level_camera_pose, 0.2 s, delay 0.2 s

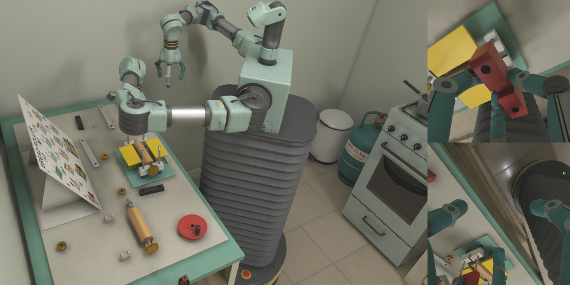R -116 805 1406, -1 100 1, 85 2 -52, 84, tips 0 -50 147, 43 25 147, -43 25 147. L -223 870 1147, 1 100 0, -50 1 87, 25, tips 0 21 147, 17 -11 147, -17 -11 147. Base. Camera 1847, 6 63 77, 100 -9 0
R471701602499600501585502448084t500500500i500500500m500500500 L444718537501600500450501587025t500500500i500500500m500500500 B500500500

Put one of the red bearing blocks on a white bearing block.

R471701601499600501585502448084i500501500 L444726537501600500450501587011t500483492i493511495m507511495
